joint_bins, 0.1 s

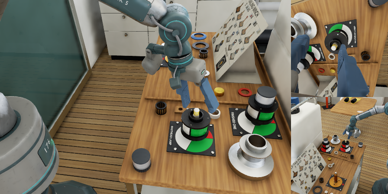R joints 12 34 88 1 48 -56, 664 -133 172, 18 -3 -98, -67 73 -14, 72. Torso joints 182. Camera 473 -624 634, 10 76 -64, 98 -19 -7

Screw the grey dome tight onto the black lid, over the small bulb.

132 116 150 128 108 111 203 128
